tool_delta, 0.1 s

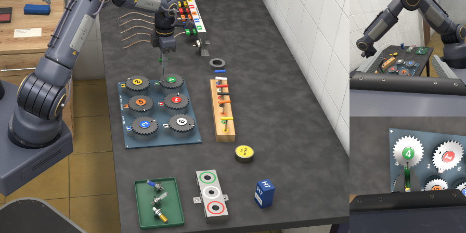R -3 1146 1696, 0 100 0, 32 0 -95, 9. L -341 906 1743, 63 7 -77, -76 28 -59, 110. Camera 1271, 2 63 77, 100 -3 0

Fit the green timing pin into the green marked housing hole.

R500500509500500500491 L500500500500500500500
